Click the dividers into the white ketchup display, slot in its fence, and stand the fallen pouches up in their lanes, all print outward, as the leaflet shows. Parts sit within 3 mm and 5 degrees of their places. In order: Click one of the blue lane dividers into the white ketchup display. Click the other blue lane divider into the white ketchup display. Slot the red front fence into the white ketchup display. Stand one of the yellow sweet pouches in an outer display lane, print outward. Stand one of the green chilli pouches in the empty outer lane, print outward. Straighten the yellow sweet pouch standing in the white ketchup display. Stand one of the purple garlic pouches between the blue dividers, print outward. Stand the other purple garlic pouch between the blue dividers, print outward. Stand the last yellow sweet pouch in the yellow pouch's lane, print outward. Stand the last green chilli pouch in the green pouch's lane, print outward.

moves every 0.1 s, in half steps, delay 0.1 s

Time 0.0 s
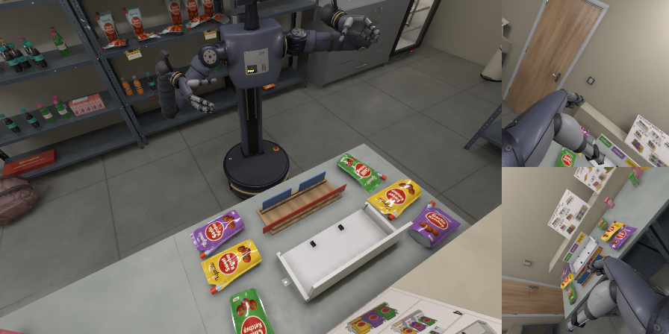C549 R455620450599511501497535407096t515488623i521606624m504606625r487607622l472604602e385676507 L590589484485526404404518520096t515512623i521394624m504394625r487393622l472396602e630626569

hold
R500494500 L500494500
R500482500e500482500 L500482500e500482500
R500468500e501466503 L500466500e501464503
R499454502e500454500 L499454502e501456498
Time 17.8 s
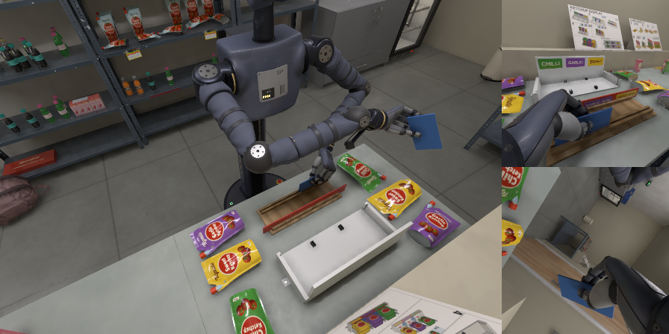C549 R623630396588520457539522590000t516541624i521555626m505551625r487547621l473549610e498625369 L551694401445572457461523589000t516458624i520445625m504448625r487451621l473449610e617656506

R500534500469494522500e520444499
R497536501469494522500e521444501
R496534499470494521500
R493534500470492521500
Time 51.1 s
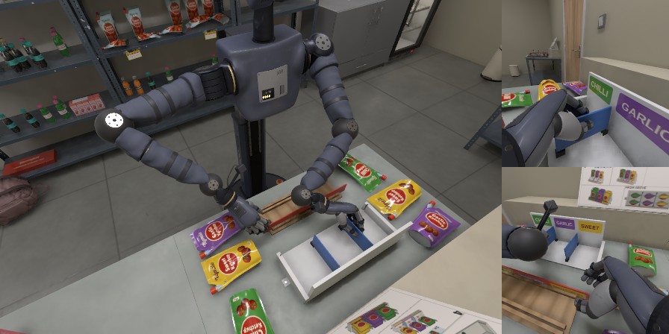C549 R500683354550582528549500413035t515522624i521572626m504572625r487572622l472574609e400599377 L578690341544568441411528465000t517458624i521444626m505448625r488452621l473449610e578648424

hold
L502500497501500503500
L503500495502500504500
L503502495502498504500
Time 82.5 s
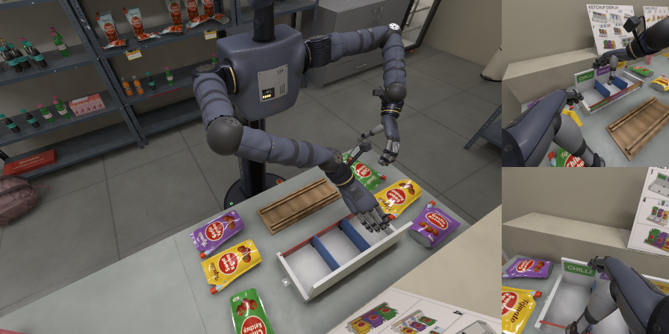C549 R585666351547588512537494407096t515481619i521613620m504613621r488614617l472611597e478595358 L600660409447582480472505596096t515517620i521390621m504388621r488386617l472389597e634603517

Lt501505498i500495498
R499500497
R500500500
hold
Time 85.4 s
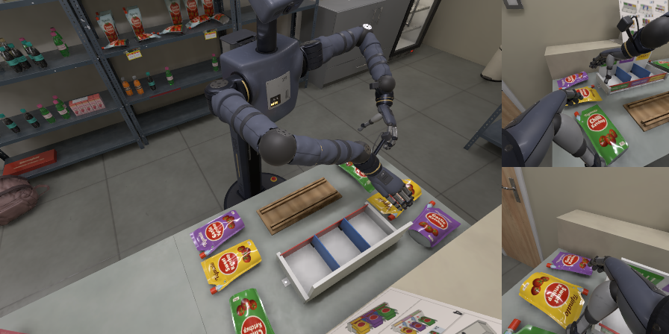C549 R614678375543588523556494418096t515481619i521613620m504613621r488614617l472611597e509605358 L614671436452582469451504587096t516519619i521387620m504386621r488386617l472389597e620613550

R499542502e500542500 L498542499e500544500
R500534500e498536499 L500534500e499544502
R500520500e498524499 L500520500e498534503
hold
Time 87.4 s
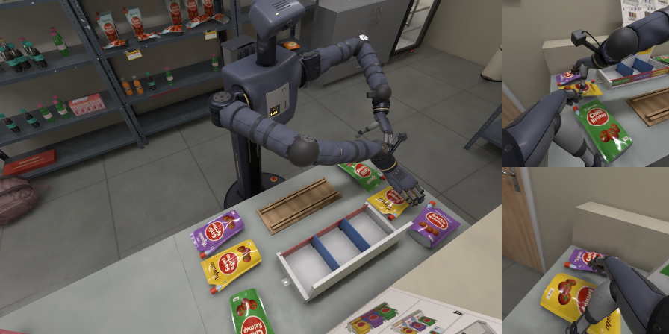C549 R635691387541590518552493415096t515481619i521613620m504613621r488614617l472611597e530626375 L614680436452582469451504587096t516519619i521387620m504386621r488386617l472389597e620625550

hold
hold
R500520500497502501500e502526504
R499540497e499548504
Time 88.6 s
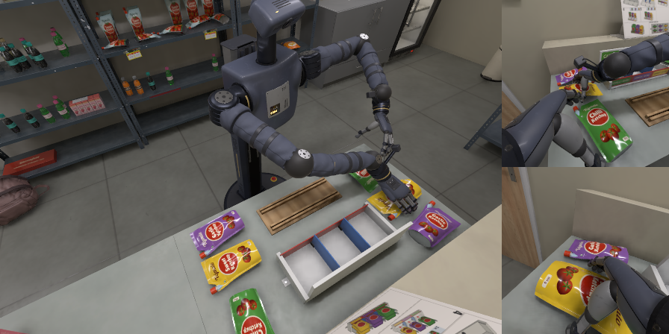C549 R635704387541590516551492415096t515481619i521613620m504614621r488614617l472611597e529641377 L614680436452582469451504587096t516519619i521387620m504386621r488386617l472389597e620623550

Rt499497500i501494503m500490504r499491504l500495504
Rt500506504i501485505m500485503r499485504l499495504
Rt501515506i501485504m500485502r499485504
Rt502515505i500485504m500485501r500485503l501493504
Rt503520504i500485502m500486501r500487501l501493504
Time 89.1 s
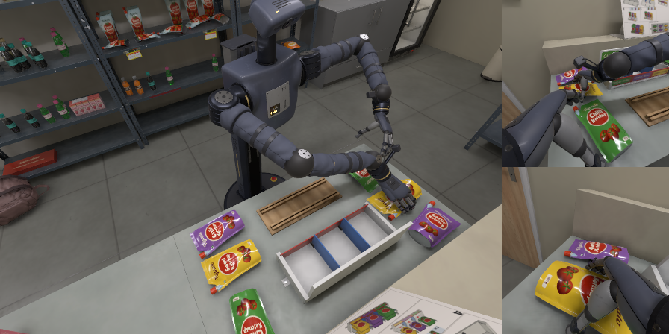C549 R636704387541590516551492415096t515485622i522601624m504600624r487601621l471606601e529641377 L614680436452582469451504587096t516519619i521387620m504386621r488386617l472389597e620623550

Rt503517503i500485502m500488501r500489501
Rt503519502i500486501m500488500r500487500
Rt502518500i499489500m500489500r500485500
Rt502518500i499491500r500485500
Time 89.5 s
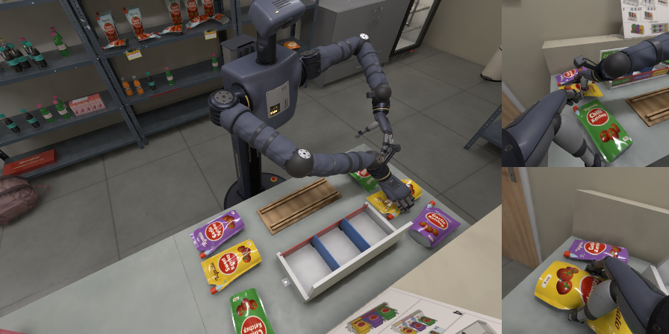C549 R636704387541590516551492415071t518501626i522588626m504587625r487591622l472600605e529641377 L614680436452582469451504587096t516519619i521387620m504386621r488386617l472389597e620623550

Rt502516499i500492499r500486499
Rt501513499r500490498
Rr499494498
Rr499500498
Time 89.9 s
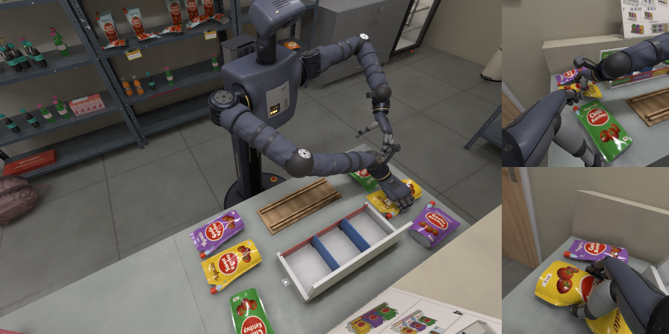C549 R636704387541590516552491415056t520510625i521583626m504580626r488581622l472599605e529641377 L614680436452582469451504587096t516519619i521387620m504386621r488386617l472389597e620623550

Rr498507500
Rr498512500
Rr499512500
Rr500509501
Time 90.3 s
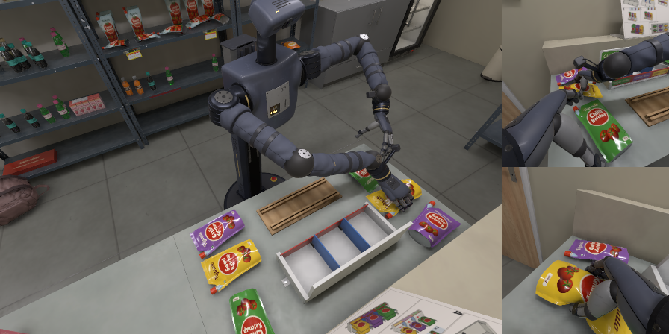C549 R635704387541590516551492415055t520512625i521583625m504580626r486588621l472599605e529641377 L614680436452582469451504587096t516519619i521387620m504386621r488386617l472389597e620623550

Rr501502502 L499500497501506498500
Rr501495502e496510499 L500498493503512499500
Rr502488501 L500496488504520498500
R500498500e496514499 L502492487504528498500
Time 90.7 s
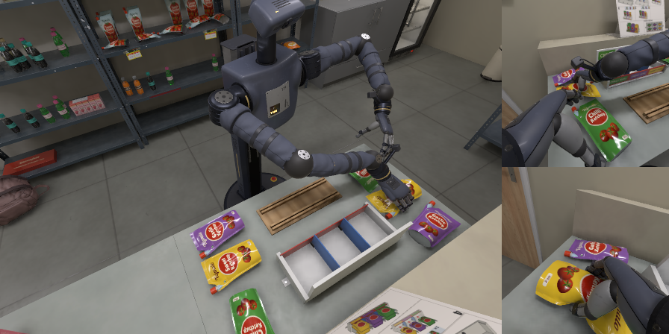C549 R635704387541590516551492415054t520512625i521583625m504580626r487593622l472599605e528642377 L614680435451583473457503590096t516519619i521387620m504386621r488386617l472389597e621623548

R500486500e492514497 L502490494502534497500
R500468500e488508492 L502486504499534497500
R492446497497496501500r500497500e487500484 L500482514495532497500
R484430492490492501500e479490474 L498480525493530496500
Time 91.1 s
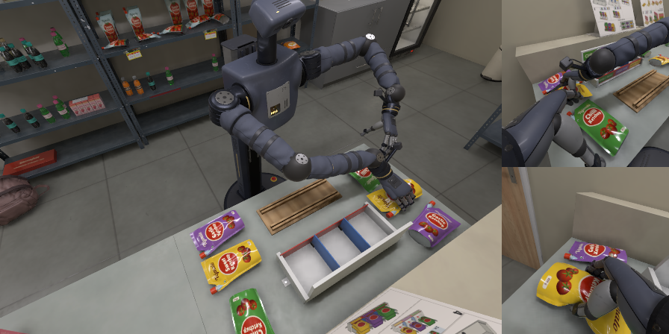C549 R635700387540590516552492415054t520512625i521583625m504580626r489584622l472599605e527645377 L615677435448584486480503598096t516519619i521387620m504386621r488386617l472389597e624621542

R472422484483486501500e473468461 L497484527495524497500
R463422480475482502500 L499490521497516498500
R457430479472480503500 L498494511498508499500
R457436479473478504500
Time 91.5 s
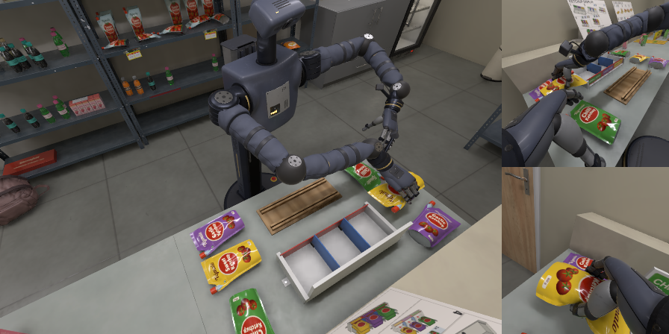C549 R629685383538592506561480423054t520512625i521582625m504580626r489583622l472599605e522639369 L614674440448585491496508600096t516519619i521387620m504386621r488386617l472389597e623622544

R455440478472478506500
R455440478472480506500
R455442478472480506500e462448470
R457442479471478505500e458444470
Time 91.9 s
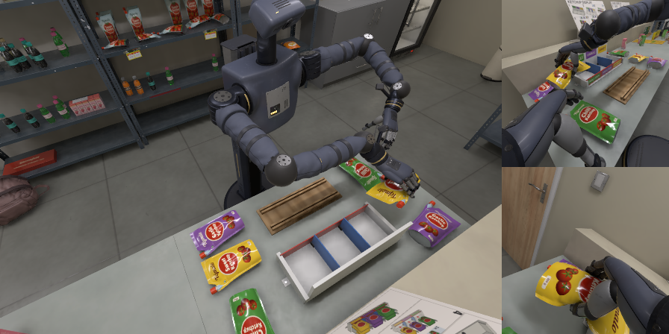C549 R619672378535593492572468439054t520512625i521582625m504580626r489583622l472599605e513630361 L614674440448585492496507600096t516519619i521387620m504386621r488386617l472389597e623622544

R457442479471478505500e453444474
R457442479472480506500 Le499502502
R458444480474482507500
R462448482475484505500
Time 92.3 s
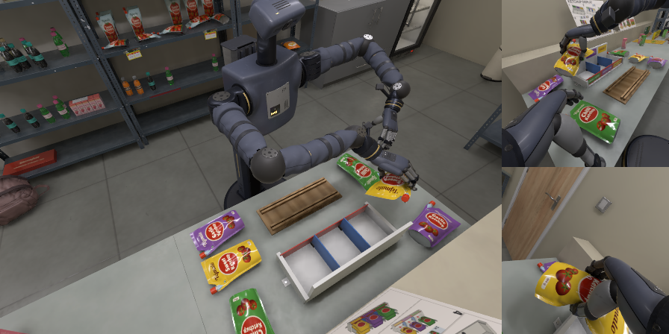C549 R610660372534591477582460459054t520512625i521582625m504580626r489583622l472599605e504618355 L614674440448585492496507600096t516519619i521387620m504386621r488386617l472389597e623622544

R468464486481486504500
R480472490489490502500 L500498500
R491486496494496501500
R497494501
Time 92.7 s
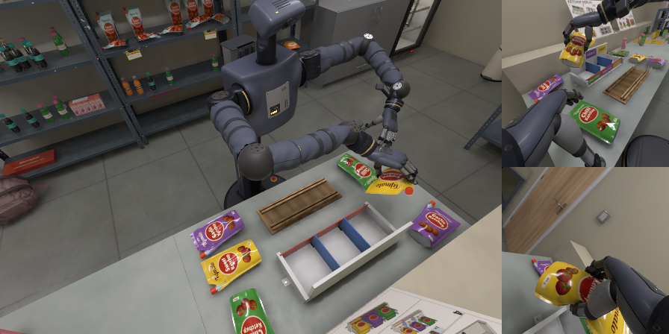C549 R604653369534589469586457472054t520512625i521582625m504579626r489583622l472599605e496611352 L614674440448585492496507600096t516519619i521387620m504386621r488386617l472389597e623622544

hold
hold
hold
B500500495
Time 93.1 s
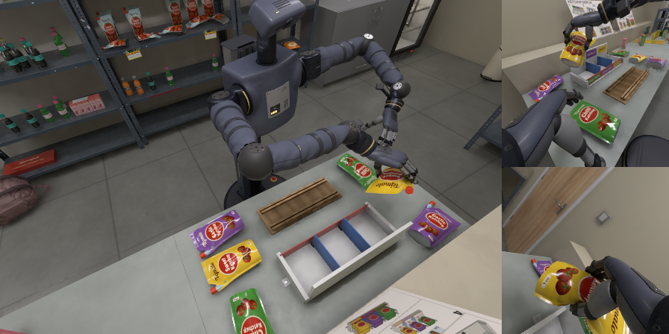C549 R604653369534589469586457472054t520512625i521582625m504579626r489583622l472599605e496611352 L614674440448585492496507600096t516519619i521387620m504386621r488386617l472389597e623622544

B500500481
L498500499 B500500463
R495498497 B500500449
R493498496 B500500444
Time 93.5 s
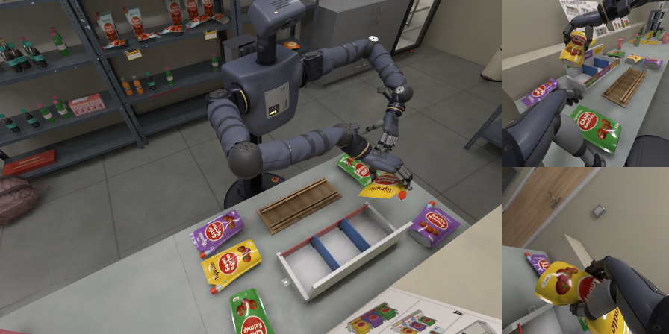C549 R596653362531589466584457466054t520512625i521582625m504579626r489583622l472599605e489611353 L611674432448585495503508600096t516519619i521387620m504386621r488386617l472389597e627622537

L497498498 B500500449
B500500463
B500500482
R504496505 L504500505
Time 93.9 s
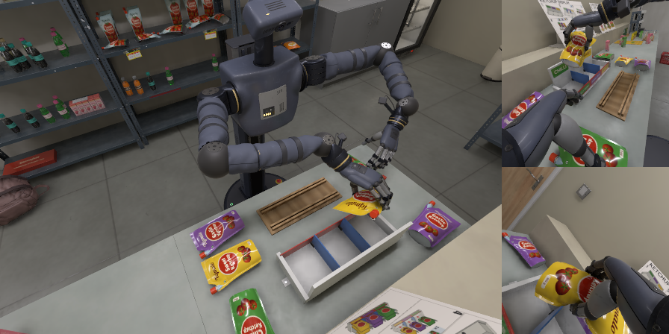C549 R579653349527589462578457455054t520512625i521582625m504579626r489583622l472599605e470611355 L603674416448585503517507598096t516519619i521387620m504386621r488386617l472389597e634622517

R504496505 L504500505
hold
hold
hold
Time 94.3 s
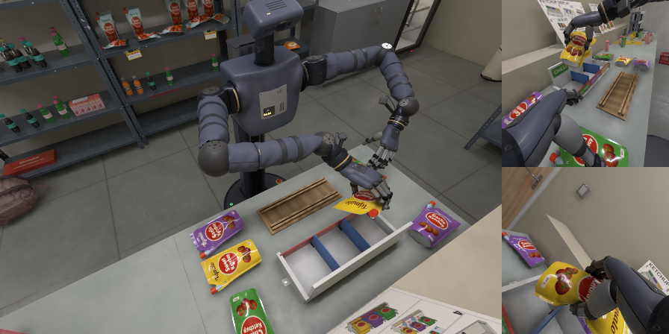C549 R579653349527589462578457455054t520512625i521582625m504579626r489583622l472599605e469611356 L604674417448585503517507598096t516519619i521387620m504386621r488386617l472389597e634622517

R499500502
hold
R499498502
hold
